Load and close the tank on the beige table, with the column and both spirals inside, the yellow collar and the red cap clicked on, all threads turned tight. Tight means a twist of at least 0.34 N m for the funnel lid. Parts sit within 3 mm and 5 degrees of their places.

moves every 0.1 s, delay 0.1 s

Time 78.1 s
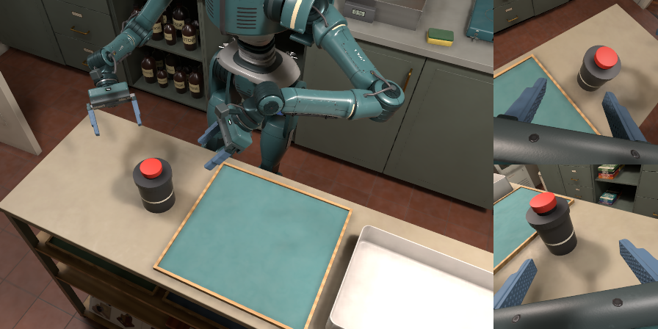C551 R410732475529547417406499467110e408728591 L476708430430570482475499597075e586686457

done
